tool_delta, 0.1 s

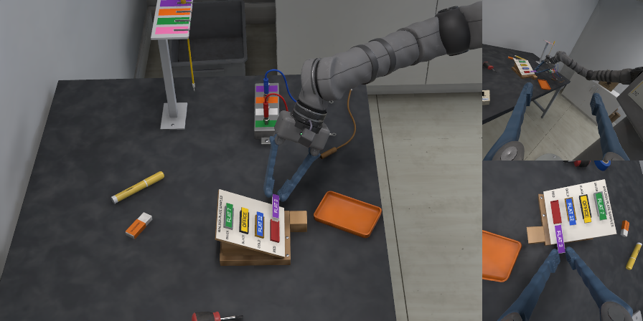R 8 1199 1097, -39 84 -38, -91 -42 3, 13. L 399 975 688, -44 11 89, 84 -32 45, 124. Camera 1242, -4 71 70, 100 5 0

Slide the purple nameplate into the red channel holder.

R500500501500500500496
